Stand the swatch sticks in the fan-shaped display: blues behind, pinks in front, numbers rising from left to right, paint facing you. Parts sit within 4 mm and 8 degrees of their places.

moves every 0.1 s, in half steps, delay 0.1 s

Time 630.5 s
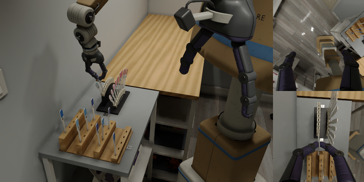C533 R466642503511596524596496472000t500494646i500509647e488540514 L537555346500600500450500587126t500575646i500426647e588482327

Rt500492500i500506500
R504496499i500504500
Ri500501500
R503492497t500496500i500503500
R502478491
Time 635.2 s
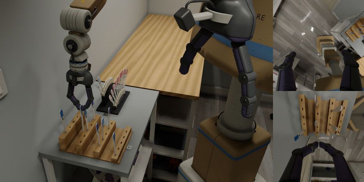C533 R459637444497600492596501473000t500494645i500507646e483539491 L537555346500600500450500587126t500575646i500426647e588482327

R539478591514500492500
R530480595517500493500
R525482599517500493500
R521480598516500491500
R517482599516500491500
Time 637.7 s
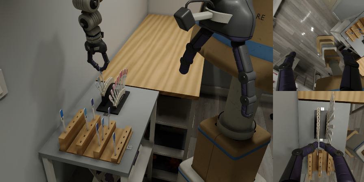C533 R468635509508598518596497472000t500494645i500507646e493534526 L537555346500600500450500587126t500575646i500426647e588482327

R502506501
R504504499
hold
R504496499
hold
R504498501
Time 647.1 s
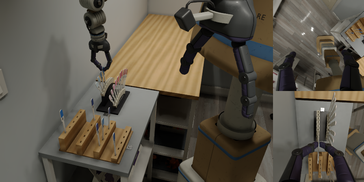C533 R470638517507599510596496472000t500492646i500508646e499536535 L537555346500600500450500587126t500575646i500426647e588482327

Rt500494500i500505500
hold
hold
R504492499t500496500i500505500
R503478497
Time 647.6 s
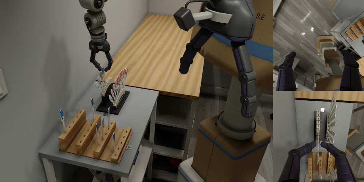C533 R470639517507599510596496472011t500486645i500514646e499536535 L537555346500600500451500587126t500575646i500426647e588482327

R501462489
R501458473
R504468455
R507486428499500502500e475494468
R508502409497500503500e469498455
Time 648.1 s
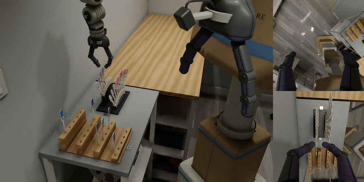C533 R470631510507599510596496472019t500482645i500518646e499534534 L537555346500600500451500587126t500575646i500426647e588482327

R510512400495500504500e464506445
R512516401493500504500e466510443
R514518401493498504500
R514520399493498504500
R514520401493500504500
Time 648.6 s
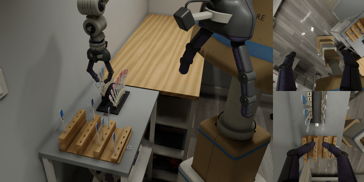C533 R472636483503600505596498473019t500482645i500518646e490535521 L537555346500600500450500587126t500575646i500426647e588483327

R514518399493500504500
R512520401493500504500
R513522403493500504500
R511524410
R509528419497498503500
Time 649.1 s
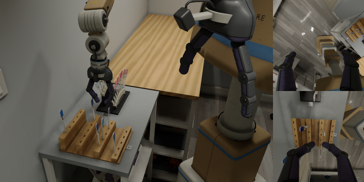C533 R474643454500600500596500473019t500482645i500518646e484543498 L537555346500600500450500587126t500575646i500426647e588482327

R507536442
R506538469498500501500
R503536489
R502528499
R502516501
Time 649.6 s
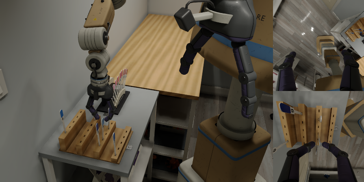C533 R475653445500600499596500473019t500482645i500518646e485549489 L537555346500600500450500587126t500575646i500426647e588482327

hold
hold
hold
Rt500504500i500496500
hold
Ri500496500
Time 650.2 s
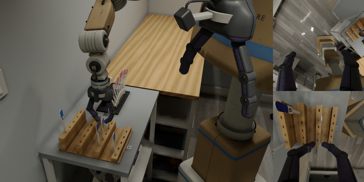C533 R475654446500600498596500473015t500485646i500516646e485551489 L537555346500600500450500587126t500575646i500426647e588482327

Rt500504500i500496500
Ri500496500
Rt500504500i500496500
Rt500504500i500496500
Ri500496500
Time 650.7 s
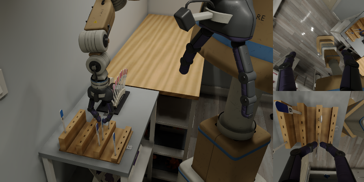C533 R475654446500600498596500473002t500491645i500510646e485551489 L537555346500600500450500587126t500575646i500426647e588482327

Rt500504500i500495500
Rt500499500i500499500
Rt500505498i500491496
Rt500511494i500483490
Rt500516492i500478488
hold
R504486501
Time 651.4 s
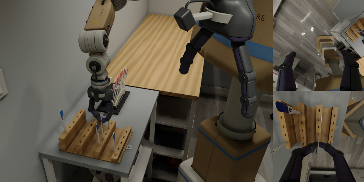C533 R475654446500600498596500473000t500494645i500506646e485551489 L537555346500600500450500587126t500575646i500426647e588482327

R504468501e494478500
R503454503
R502446508
R499448527
R499454558
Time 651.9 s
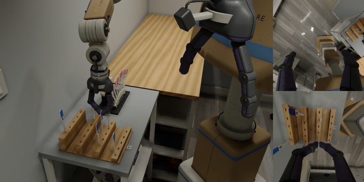C533 R475644447499600498596500473000t500494645i500507646e484545491 L537555346500600500450500587126t500575646i500426647e588483327

R499462585501500498500
R498468600503500497500
R498472606
R499472608503500497500
R501472608
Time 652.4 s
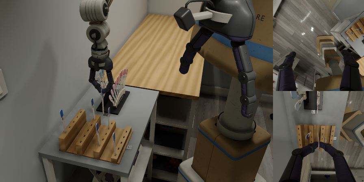C533 R474635474501600500596499473000t500494645i500507646e489537517 L537555346500600500450500587126t500575646i500426647e588483327

R502472605503500497500
R505472602503500497500
R510472605503500497500
R513472606503500497500
R512472605
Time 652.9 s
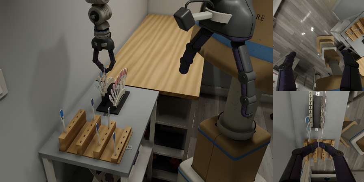C533 R475629500503600501596497473000t500494645i500507646e499534535 L537555346500600500450500587126t500575646i500426647e588483327

R511478594504500499500
R508488581
R503504555
R500516529
R499518511
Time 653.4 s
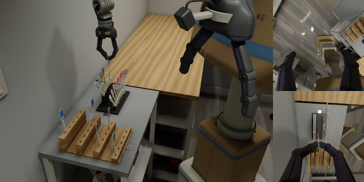C533 R476628522504600503596497473000t500494645i500507646e511534547 L537555346500600500450500587126t500575646i500426647e588483327

R501508502
hold
hold
R492496502
R483498505
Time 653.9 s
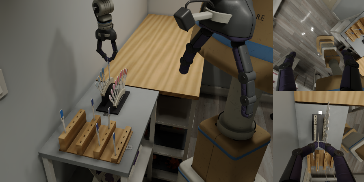C533 R474629522504600503596497473000t500494645i500507646e511534546 L537555346500600500451500587126t500575646i500426647e588483327

R482502503
R490504503502500499500
R498504501
R502504499
R504504499
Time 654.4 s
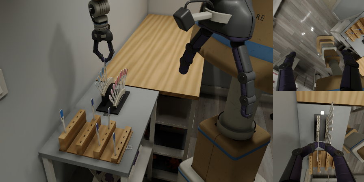C533 R471631523505600504596497473000t500494645i500507646e508534544 L537555346500600500451500587126t500575646i500426647e588483327

R504504501
R502506501
R502508499
hold
R504498499
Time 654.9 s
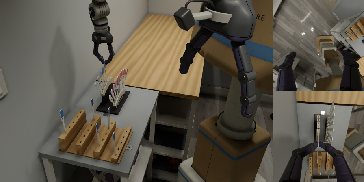C533 R471633523505600504596497473000t500494645i500507646e507535544 L537555346500600500450500587126t500575646i500426647e588483327

hold
hold
R504508501
R504518501e487498491
R502518499
R502512499t500511494i500484492
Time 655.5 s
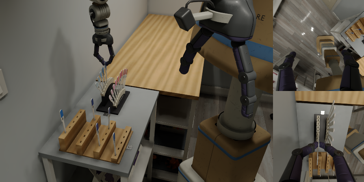C533 R471636523505600504596497473000t500494645i500507646e506535542 L537555346500600500450500587126t500575646i500426647e588483327

R504506501t500504498i500494498
Rt500499500i500501500
Rt500497500i500503500
Rt500495500i500505500
hold
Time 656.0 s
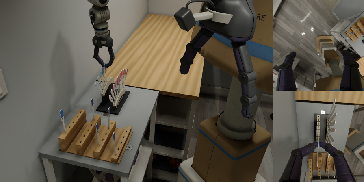C533 R471638524505600504596497473001t500492645i500509646e506535542 L537555346500600500450500587126t500575646i500426647e588483327

Rt500497500
Rt500498501i500502501
R504492499t500495501i500505501
R503476497t500495501
R500460494i500504500
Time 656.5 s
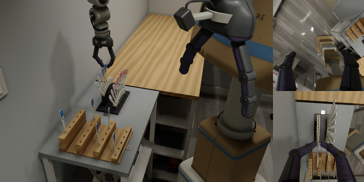C533 R471638524505600504596497473011t500486646i500514647e506535542 L537555346500600500450500587126t500575646i500426647e588483327

R495458481t500498500
R487464462498500501500
R476480436494500502500
R467492416493500504500
R464502408491500505500
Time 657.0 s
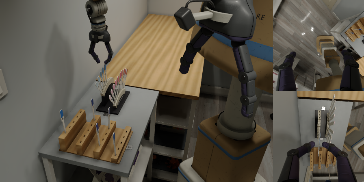C533 R467630513503600501596497473019t500482646i500518647e502533538 L537555346500600500450500587126t500575646i500426647e588483327

R464504406489500505500
R464506406489500505500
R466506408489500505500
R465506404487500506500
R464508406487500506500
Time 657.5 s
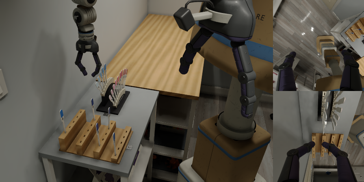C533 R456632488499600492596499473019t500482646i500518647e492536523 L537555346500600500451500587126t500575646i500426647e588483327

R464508406487500506500e469508432
R464508406489500505500e474510426
R464506406489502505500
R464510408491500505500
R467514416493500506500
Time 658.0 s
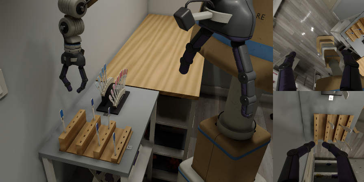C533 R445635462496598481596499473019t500482646i500518647e485539504 L537555346500600500450500587126t500575646i500426647e588482327

R471520423495500504500
R481530447
R492534471499500502500
R499532490
R504528499
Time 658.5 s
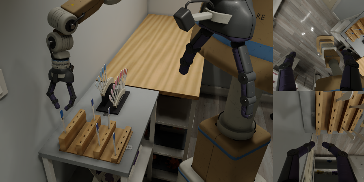C533 R439643447495597478596499473019t500482646i500518647e485547487 L537555346500600500451500587126t500575646i500426647e588482327

R505516503
hold
hold
hold
hold
hold
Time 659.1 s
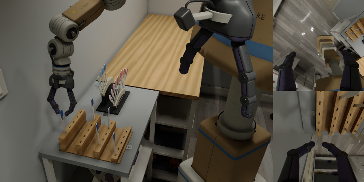C533 R439647447494597478596500473019t500482646i500518647e485549486 L537555346500600500450500587126t500575646i500426647e588482327

hold
R507496502
hold
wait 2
Rt500505500i500495500
hold
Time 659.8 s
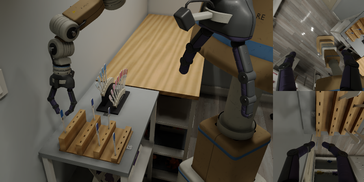C533 R439647447494597478596500473019t500482646i500517647e485549487 L537555346500600500450500587126t500575646i500426647e588482327

Rt500505500i500495500
Rt500505500i500495500
Rt500505500i500495500
Rt500505500i500495500
Rt500505500i500494500
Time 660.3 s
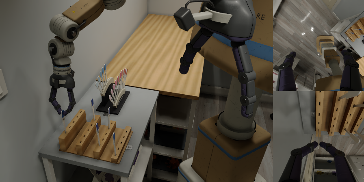C533 R439647447494597478596500473001t500491646i500509647e485549487 L537555346500600500450500587126t500575646i500426647e588482327

Rt500502499i500496498
Rt500508496i500487494
Rt500513492i500479488
R504486499t500515492i500478488
R506466498i500478488
R507450502
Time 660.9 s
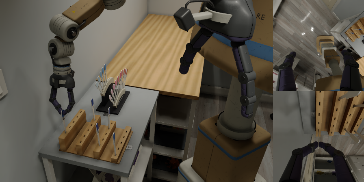C533 R439645447494597478596500473000t500494645i500507646e485547488 L537555346500600500450500587126t500575646i500426647e588482327

R511442509
R522446529
R540458555
R555472578
R562478591498500499500
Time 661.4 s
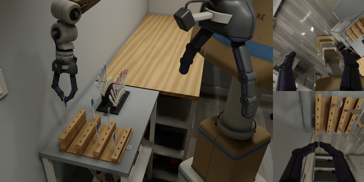C533 R445633456493597478596501473000t500494645i500507646e486539508 L537555346500600500450500587126t500575646i500426647e588482327

R565482594495500497500
R567484594e545482597
R567486592498500499500
R565484592498500499500
R561484595498498499500
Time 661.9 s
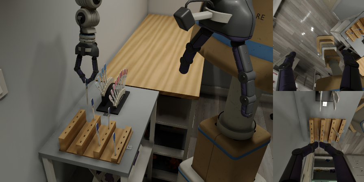C533 R461629481493597475596500473000t500494645i500507646e501535537 L537555346500600500451500587126t500575646i500426647e588482327

R556486597495498497500
R551486602
R541484603498500499500
R535484606498500499500
R532486607
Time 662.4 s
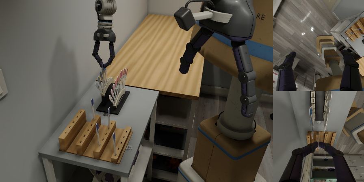C533 R474626509494596472596498473000t500494645i500507646e522533554 L537555346500600500451500587126t500575646i500426647e588483327

R526492596e548502522
R519502584
R510512558500500500500
R501522533
R498520509
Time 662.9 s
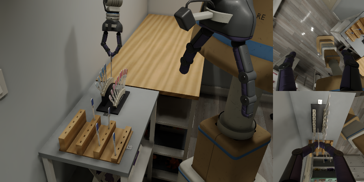C533 R479627530495596471596497473000t500494645i500507646e529533557 L537555346500600500450500587126t500575646i500426647e588483327

R500508500
hold
hold
hold
hold
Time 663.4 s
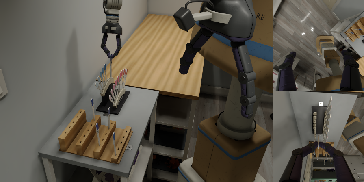C533 R478629531495596472596497473000t500494645i500507646e528533557 L537555346500600500451500587126t500575646i500426647e588483327

R501498498
hold
R501496498
hold
hold
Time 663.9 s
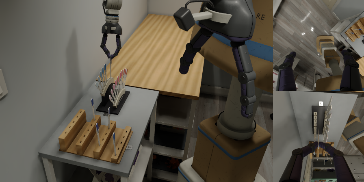C533 R478629530495596472596497473000t500494645i500507646e528533556 L537555346500600500450500587126t500575646i500426647e588483327

hold
R492500502499500498500
R483502505
R483502505
R490502503500500500500
R498502501
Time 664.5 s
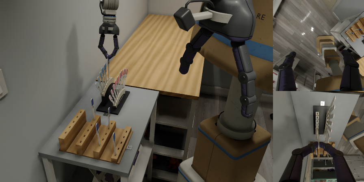C533 R474630531496596471596496474000t500494645i500507646e524533555 L537555346500600500450500587126t500575646i500426647e588483327

R502504499
R504504499
R504506499
R504506499
R502506499
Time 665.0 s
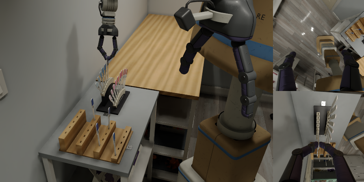C533 R474632531496596471596496474000t500494645i500507646e523533554 L537555346500600500450500587126t500575646i500426647e588483327

R504504499
hold
hold
hold
R501506498
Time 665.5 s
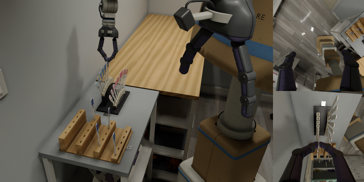C533 R474634531496596471596496473000t500494645i500507646e522534554 L537555346500600500450500587126t500575646i500426647e588483327

R501516498
R501518498
R504514499t500511495i500483491
R504506499t500504499i500494498
Rt500499500i500501500
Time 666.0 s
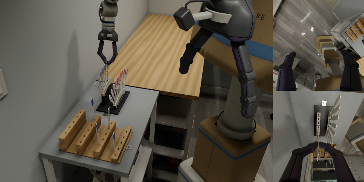C533 R474638531496596471596496474000t500493645i500507646e520534552 L537555346500600500450500587126t500575646i500426647e588483327

Rt500497500i500503500
Rt500495500i500505500
Rt500494500i500506500
hold
Ri500502500
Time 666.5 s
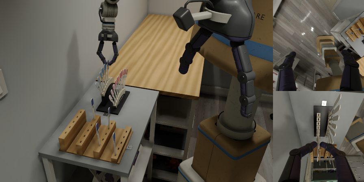C533 R474638531496596471596496474009t500487646i500513646e520534552 L537555346500600500450500587126t500575646i500426647e588483327

R504492499t500496500i500504500
R504474499
R503456497
R506452476502500499500
R509460448
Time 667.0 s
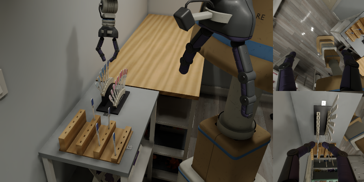C533 R474632531496596471596496473018t500483646i500517646e522533554 L537555346500600500450500587126t500575646i500426647e588483327

R511480418506500498500
R516498398510500497500
R517510389510500497500
R519516387512500499500
R519520389512500499500
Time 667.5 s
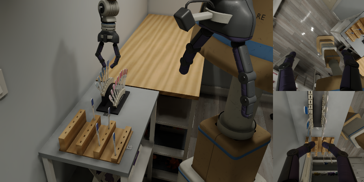C533 R477632503497598480596497473018t500482646i500517646e514534548 L537555346500600500450500587126t500575646i500426647e588483327

R520520391512500497500e416512428
R521520388514500496500e410512406
R519518389514500498500e414516389
R521520386514500498500e423520378
R519520387514500498500e434522367
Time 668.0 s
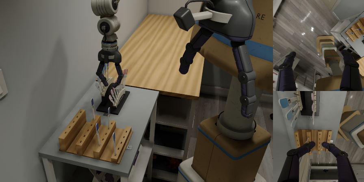C533 R482638474500600493596498473018t500482646i500517646e492538523 L537555346500600500450500587126t500575646i500426647e588482327

R520520391514500498500e450522362
R522520390512500499500
R520520391510500499500
R519522389510500499500
R519526395508498500500
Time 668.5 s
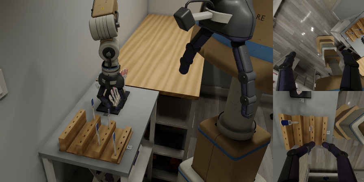C533 R486645445502600504596500472018t500482646i500517646e484545486 L537555346500600500450500587126t500575646i500426647e588482327

R517530402504498501500
R514536430502500499500
R510542460
R503540482
R501532498
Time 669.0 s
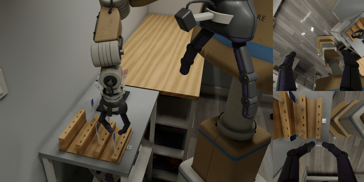C533 R489654429503600508596500473018t500482646i500517646e489552467 L537555346500600500450500587126t500575646i500426647e588482327

R501518502
hold
R502498501
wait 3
R501498504
hold
